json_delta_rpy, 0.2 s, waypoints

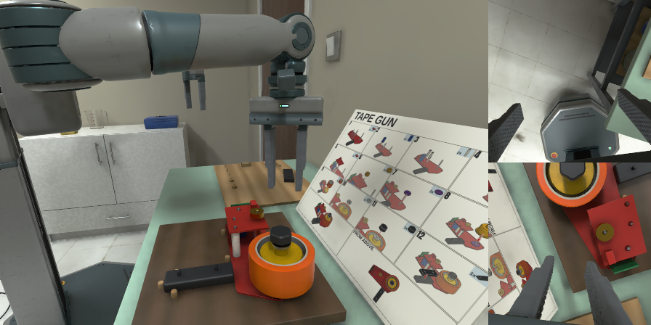R 399 -770 144, 0 0 -100, -57 82 0, 42. L 590 -12 240, 0 0 -100, 0 -100 0, 128. Base. Camera 57 -1098 334, 57 77 -30, 80 -60 -3

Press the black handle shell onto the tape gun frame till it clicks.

{"right": {"position": {"x": 55.0, "y": 50.4, "z": -7.6}, "rotation": {"roll": 0.2, "pitch": -0.1, "yaw": 2.0}, "grip": 0.37}, "left": {"position": {"x": -0.3, "y": -0.2, "z": 0.1}}, "base": {"forward": 0.1, "left": 0.0, "turn_left": 0.0}}
